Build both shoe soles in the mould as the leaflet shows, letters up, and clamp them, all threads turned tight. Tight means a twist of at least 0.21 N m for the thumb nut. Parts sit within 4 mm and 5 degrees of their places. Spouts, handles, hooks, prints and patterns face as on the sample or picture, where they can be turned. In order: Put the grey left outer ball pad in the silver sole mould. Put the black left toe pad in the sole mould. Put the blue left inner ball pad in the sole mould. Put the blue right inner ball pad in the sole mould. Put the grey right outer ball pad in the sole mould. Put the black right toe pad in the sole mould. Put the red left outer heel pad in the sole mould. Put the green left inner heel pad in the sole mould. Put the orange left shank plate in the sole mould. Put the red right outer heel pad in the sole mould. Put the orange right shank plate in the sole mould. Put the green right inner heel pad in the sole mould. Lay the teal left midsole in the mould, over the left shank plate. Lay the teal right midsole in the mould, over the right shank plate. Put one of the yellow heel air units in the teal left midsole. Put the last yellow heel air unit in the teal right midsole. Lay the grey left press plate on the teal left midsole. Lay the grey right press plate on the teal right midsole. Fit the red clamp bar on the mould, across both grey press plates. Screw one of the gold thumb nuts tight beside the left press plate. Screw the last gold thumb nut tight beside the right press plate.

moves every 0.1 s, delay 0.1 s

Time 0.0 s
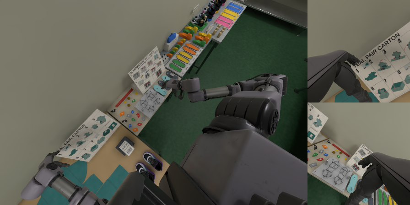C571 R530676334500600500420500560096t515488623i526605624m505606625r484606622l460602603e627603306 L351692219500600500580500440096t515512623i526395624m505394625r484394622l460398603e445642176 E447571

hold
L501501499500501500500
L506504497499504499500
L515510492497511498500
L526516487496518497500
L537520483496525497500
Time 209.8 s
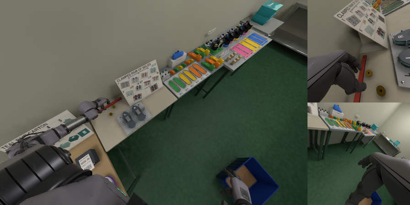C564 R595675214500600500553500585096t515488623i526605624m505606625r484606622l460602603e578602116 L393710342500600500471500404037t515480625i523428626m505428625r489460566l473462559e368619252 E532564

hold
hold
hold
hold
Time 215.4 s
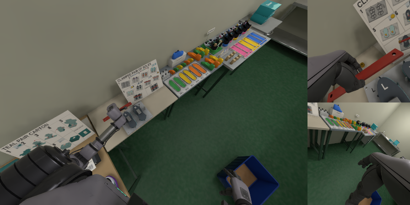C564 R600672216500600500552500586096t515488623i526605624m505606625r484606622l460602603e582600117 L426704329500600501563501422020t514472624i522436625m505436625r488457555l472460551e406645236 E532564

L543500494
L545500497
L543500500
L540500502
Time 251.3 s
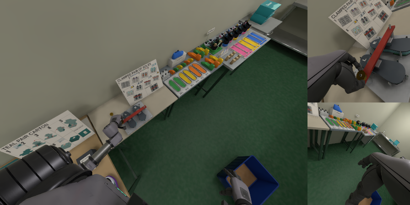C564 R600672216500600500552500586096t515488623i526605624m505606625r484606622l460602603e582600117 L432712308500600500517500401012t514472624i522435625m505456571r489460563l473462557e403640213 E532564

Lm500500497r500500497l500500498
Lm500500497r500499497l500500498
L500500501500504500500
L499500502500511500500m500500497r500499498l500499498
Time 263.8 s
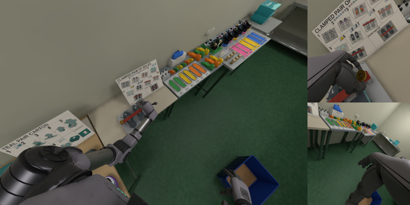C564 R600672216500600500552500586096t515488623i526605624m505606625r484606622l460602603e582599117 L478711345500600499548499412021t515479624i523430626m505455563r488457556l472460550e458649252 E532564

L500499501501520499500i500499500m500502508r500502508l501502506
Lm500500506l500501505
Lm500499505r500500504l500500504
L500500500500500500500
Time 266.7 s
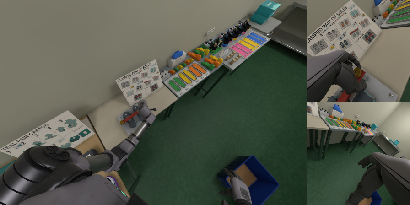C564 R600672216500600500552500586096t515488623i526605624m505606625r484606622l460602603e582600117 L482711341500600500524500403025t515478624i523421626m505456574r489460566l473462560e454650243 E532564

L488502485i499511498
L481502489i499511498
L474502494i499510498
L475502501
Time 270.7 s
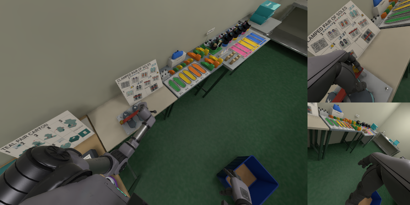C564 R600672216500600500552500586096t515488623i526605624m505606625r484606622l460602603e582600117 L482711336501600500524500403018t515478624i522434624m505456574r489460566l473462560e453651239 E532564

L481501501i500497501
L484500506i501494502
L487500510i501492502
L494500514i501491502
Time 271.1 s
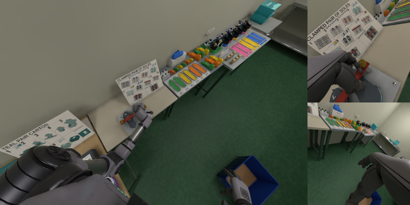C564 R600672216500600500552500586096t515488623i526605624m505606625r484606622l460602603e582600117 L475711335500600500524500403017t515478624i522437624m505456574r489460566l473462560e448651238 E532564

L501500515i501494501
L508500514i501493501
L514499512i501494501
L519499507i501495500
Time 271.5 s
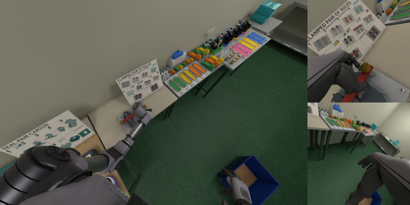C564 R600672216500600500552500586096t515488623i526605624m505606625r484606622l460602603e582600117 L474712341500600500524500403020t515478624i523429626m505456574r489460566l473462560e448651243 E532564

L520500501i500499500
L517501494i500503499
L512501490i500505500
L506501487i500506499
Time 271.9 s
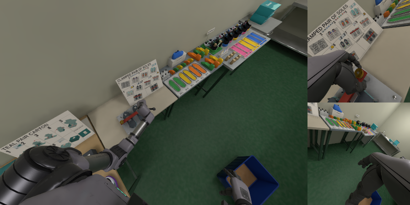C564 R600672216500600500552500586096t515488623i526605624m505606625r484606622l460602603e582600117 L481711342500600500524500403024t515478624i523422626m505456574r489460566l473462560e453650245 E532564

L501501485i499508499
L494501484i499509499
L486501486i499510499
L479501490i499509499
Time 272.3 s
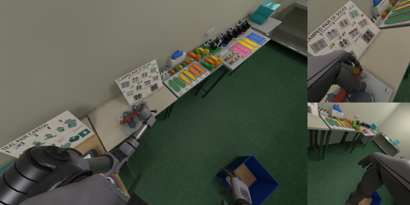C564 R600672216500600500552500586096t515488623i526605624m505606625r484606622l460602603e582600117 L483711337501600500524500403023t515478624i523424626m505456574r489460566l473462560e454650240 E532564

L474502495i500506499
L479501503i500498500
L486501508i501495501
L492500512i501494501
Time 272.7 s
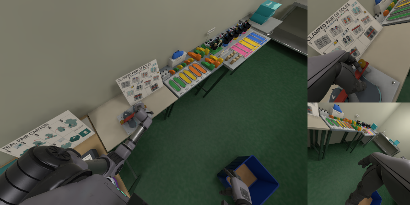C564 R600672216500600500552500586096t515488623i526605624m505606625r484606622l460602603e582600117 L476712335500600500524500403017t515478624i522436624m505456574r489460566l473462560e449651237 E532564

L497500514i501494501
L504499515i501493502
L510499514i501492502
L516500510i501493501
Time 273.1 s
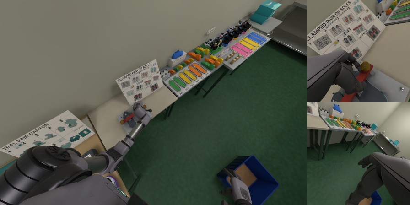C564 R600672216500600500552500586096t515488623i526605624m505606625r484606622l460602603e582600117 L474712340500600500524500403019t515478624i522432625m505456574r489460566l473462560e447651242 E532564

L521500505
L520500498
L516500493i500504500
L510501488i500505500
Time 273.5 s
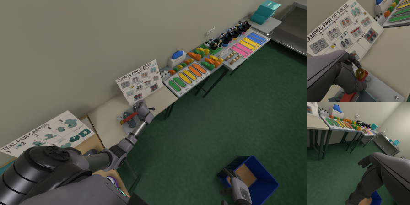C564 R600672216500600500552500586096t515488623i526605624m505606625r484606622l460602603e582600117 L479712343500600500525500403024t515478624i523422626m505456574r489460566l473462560e452650245 E532564

L506501486i499507500
L504501482i499508499
L505501483499498500500i499508499
L508501494499490500500i499507499
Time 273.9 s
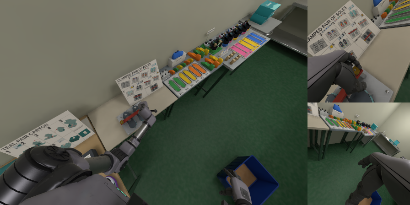C564 R600672216500600500552500586096t515488623i526605624m505606625r484606622l460602603e582600117 L483711339500600500524500403023t515478624i523424627m505456574r489460566l473462560e455650241 E532564

L511500509500479500500i500501500
L509499524500466500500i500498500
L503500530500457500500
L492499529500452501500
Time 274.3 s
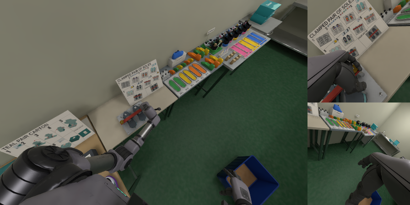C564 R600672216500600500552500586096t515488623i526605624m505606625r484606622l460602603e582600117 L487712338501600500543500410020t515478624i522431626m505456574r489460566l473462560e462648246 E532564

L483499521500451501500
L478499505500450501500
L480500493500452500500
L488500489500460500500
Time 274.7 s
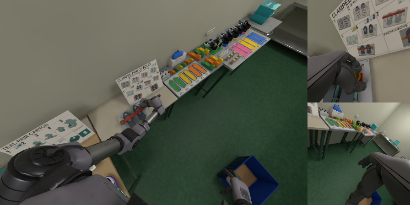C564 R600672216500600500552500586096t515488623i526605624m505606625r484606622l460602603e582600117 L482712348500600500593500464021t515478624i523429626m505456574r489460566l473462560e470640268 E532564

L496500493499472500500
L501500497499485500500
hold
L500501499
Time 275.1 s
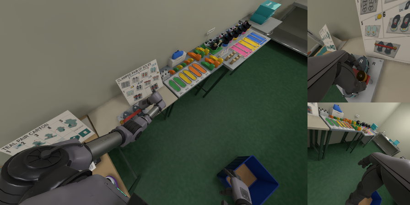C564 R600672216500600500552500586096t515488623i526605624m505606625r484606622l460602603e582600117 L479712345500600500600500505021t515478624i523429626m505456574r489460566l473462560e473635277 E532564

hold
L500500500500500500500
L500500500
Lt500496500i500504500
Lt500495500i500505500
Lt500495500i500505500
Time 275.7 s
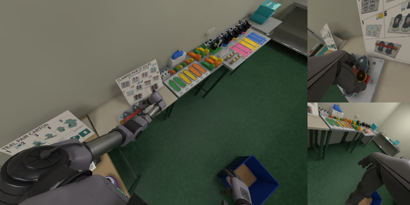C564 R600672216500600500552500586096t515488623i526605624m505606625r484606622l460602603e582600117 L479712345500600500600500507021t515478624i523429626m505456574r489460566l473462560e473635277 E532564

Lt500499500i500501500
Lt501483496i499516495m500500499r500500499l500500499
Lt503467487i497532486m500500497r500500497l500500497
Lt505456479i496541477
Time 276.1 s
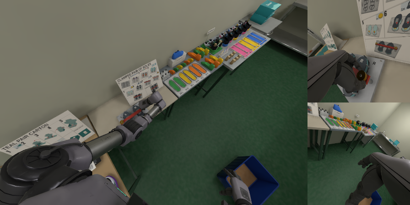C564 R600672216500600500552500586096t515488623i526605624m505606625r484606622l460602603e582600117 L479712345500600500600500507014t515474624i522433625m505456574r489460566l473462559e473635277 E532564

Lt506458479m500500497r500500497
Lt508458479i496541476m500500497r500500497l500500498
Lt511458479m500500497l500500498
L499499498500505500500m500500497r500500497l500500498
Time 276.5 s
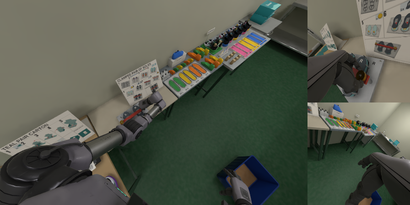C564 R600672216500600500552500586096t515488623i526605624m505606625r484606622l460602603e582600117 L479712345500600500600500507010t510471623i522435625m505456569r489460561l473462556e473634277 E532564

L499499498499514500500m500500497l500500498
L498500499499527500500m500500497r500499497l500499498
L498500499500540500500
L498500499501547500500t512458479m500500497r500499498l500499498
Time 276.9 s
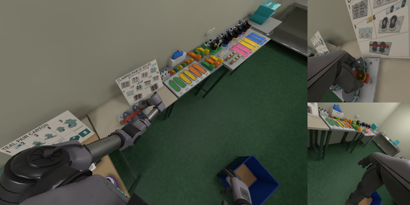C564 R600672216500600500552500586096t515488623i526605624m505606625r484606622l460602603e582600117 L479712345500600499599500488011t511471624i522435625m505456566r488459559l473462554e471638272 E532564

L497500499500550500500
L497500500500551500500m500499498r500499499l500499498
L497500500500551500500
L497500501501545500500
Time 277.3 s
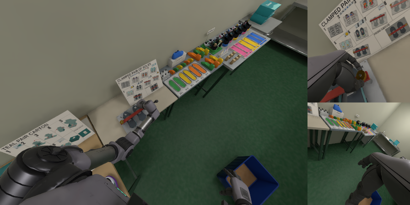C564 R600672216500600500552500586096t515488623i526605624m505606625r484606622l460602603e582600117 L478712345500600499564499423011t512471624i522434625m505456563r488458557l472461551e461647255 E532564

L498499501501536500500
L498499501501528500500
L498500501501522500500t511458478i497542476r500499499l500499500
L498499501500520499500
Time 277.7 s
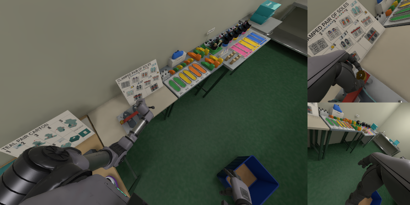C564 R600672216500600500552500586096t515488623i526605624m505606625r484606622l460602603e582600117 L478712345500600500525500403012t513472624i522434625m505455563r488458556l472460551e452650248 E532564

L499499501500519500500
L499500502500519500500
L500500502500519500500
L500499502500518499500
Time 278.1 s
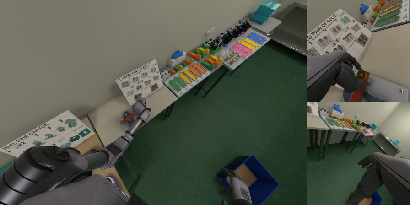C564 R600672216500600500552500586096t515488623i526605624m505606625r484606622l460602603e582600117 L478712345500600500495500400012t516472624i522434625m505455563r488457556l472459551e446651247 E532564

L500499501500518499500
L500499501501519500500
L500500502501519500500
L501500501500517500500
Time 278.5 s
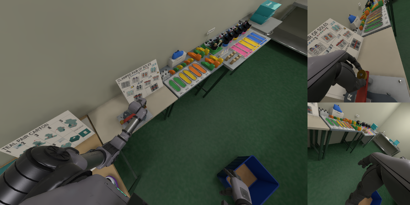C564 R600672216500600500552500586096t515488623i526605624m505606625r484606622l460602603e582600117 L478712346500600500471500404012t518472624i522433625m505455563r488457556l472459551e441651248 E532564

L501499501500512499500
L501500501500508499500t504458479
L501500501500507500500
L501499501500507500500
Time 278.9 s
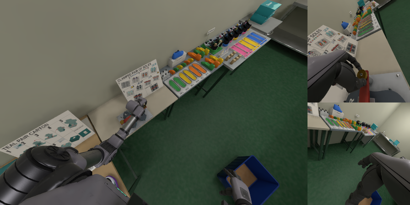C564 R600672216500600500552500586096t515488623i526605624m505606625r484606622l460602603e582600117 L478712346500600500456500410013t519472624i522433625m505455563r488457556l472459551e438651250 E532564

L502499500500507500500
L500500500500500500500t502458479
hold
hold
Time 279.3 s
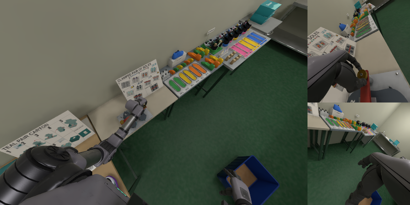C564 R600672216500600500552500586096t515488623i526605624m505606625r484606622l460602603e582600117 L478712346500600500454500411012t519472624i522433625m505455563r488457556l472459551e437651250 E532564

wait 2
Lt502459481i497541478
Lt500479493i498522492
Lt500501500i500500501
Li500499500
L500500500i500499500
Lt500499499i500500499
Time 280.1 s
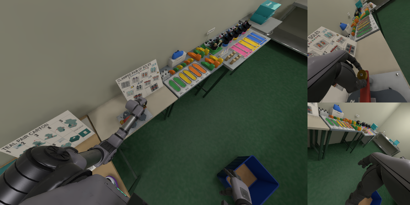C564 R600672216500600500552500586096t515488623i526605624m505606625r484606622l460602603e582600117 L478712346500600500454500411015t519474624i522432626m505455563r488457556l472459551e437651250 E532564

Lt500500499i500499500
Lt499505500i500495500m500500501r500501501l500500501
Lt498511500i501490500m500501505r500502505l500501504
Lt497513500i501488500m500502507r500503506l501503505
Lt497511500i501489500m500501508r500502507l501502506
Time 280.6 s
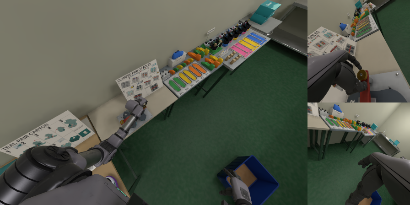C564 R600672216500600500552500586096t515488623i526605624m505606625r484606622l460602603e582600117 L478712346500600500453500412027t518482624i523423626m505456566r488458559l472460553e437651250 E532564

Lt498509500i501490500m500500506r500501505
Lt499509500i501490500m500499504r500500504l500500503
Lt500510500i501489500
Lt500511500i501489500m500500501
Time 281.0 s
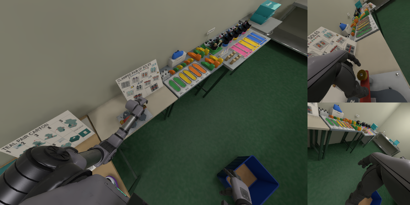C564 R600672216500600500552500586096t515488623i526605624m505606625r484606622l460602603e582600117 L478712346500600500453500412046t515494624i524410626m505456573r489460565l473462558e437651250 E532564

Lt500509500i501492500m500500501
Li501497500
Li500501500
Li500502500
L500496500
